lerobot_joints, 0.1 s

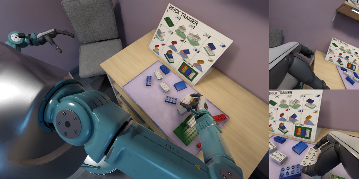R joints -47 79 7 92 18 13 106, 378 -483 84, 29 59 -75, 90 -45 0, 38, tips 16 12 125, 15 84 125, 6 45 63. L joints -14 33 17 119 95 -53 13, 386 232 220, 5 -91 -41, -100 -2 -8, 96, tips 15 12 123, 21 -106 124, 4 -106 125. Torso joints 357. Base. Camera 22 -382 748, 41 24 -88, 41 -91 -5
{"right_j1.pos": -46.5, "right_j2.pos": 78.6, "right_j3.pos": 7.2, "right_j4.pos": 92.1, "right_j5.pos": 18.3, "right_j6.pos": 12.7, "right_j7.pos": 106.2, "right_grip.pos": 39, "right_thumb_x.pos": 16.0, "right_thumb_y.pos": 11.8, "right_thumb_z.pos": 124.6, "right_index_x.pos": 15.1, "right_index_y.pos": 83.7, "right_index_z.pos": 125.2, "right_middle_x.pos": 6.0, "right_middle_y.pos": 45.0, "right_middle_z.pos": 62.9, "left_j1.pos": -14.1, "left_j2.pos": 33.3, "left_j3.pos": 16.7, "left_j4.pos": 119.3, "left_j5.pos": 94.8, "left_j6.pos": -53.4, "left_j7.pos": 13.3, "left_grip.pos": 100, "left_thumb_x.pos": 15.1, "left_thumb_y.pos": 11.9, "left_thumb_z.pos": 123.1, "left_index_x.pos": 21.2, "left_index_y.pos": -105.6, "left_index_z.pos": 124.3, "left_middle_x.pos": 4.1, "left_middle_y.pos": -106.1, "left_middle_z.pos": 125.3, "t1.pos": 356.5, "forward.pos": 0.0, "left.pos": 0.0, "turn_left.pos": 0.0}

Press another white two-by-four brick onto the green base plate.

{"right_j1.pos": -57.2, "right_j2.pos": 76.2, "right_j3.pos": 16.1, "right_j4.pos": 86.0, "right_j5.pos": 13.3, "right_j6.pos": 21.6, "right_j7.pos": 109.5, "right_grip.pos": 23, "right_thumb_x.pos": 17.9, "right_thumb_y.pos": 42.9, "right_thumb_z.pos": 118.5, "right_index_x.pos": 18.1, "right_index_y.pos": 51.7, "right_index_z.pos": 119.1, "right_middle_x.pos": 6.1, "right_middle_y.pos": 45.1, "right_middle_z.pos": 62.9, "left_j1.pos": -14.1, "left_j2.pos": 33.4, "left_j3.pos": 16.7, "left_j4.pos": 119.3, "left_j5.pos": 94.7, "left_j6.pos": -53.4, "left_j7.pos": 13.4, "left_grip.pos": 100, "left_thumb_x.pos": 15.1, "left_thumb_y.pos": 11.9, "left_thumb_z.pos": 123.1, "left_index_x.pos": 21.2, "left_index_y.pos": -105.6, "left_index_z.pos": 124.3, "left_middle_x.pos": 4.1, "left_middle_y.pos": -106.1, "left_middle_z.pos": 125.3, "t1.pos": 356.4, "forward.pos": -0.1, "left.pos": -0.1, "turn_left.pos": 0.0}
